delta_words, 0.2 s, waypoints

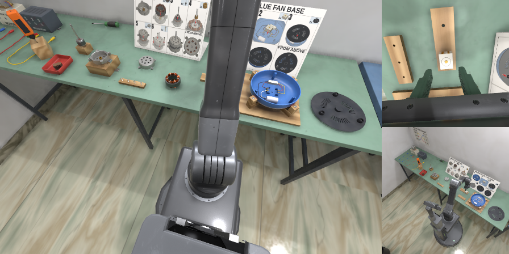R 167 515 640, 0 100 0, 27 0 96, 48. Base. Camera 1432, 0 86 52, 100 0 0

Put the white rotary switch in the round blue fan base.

R down 16 away 1
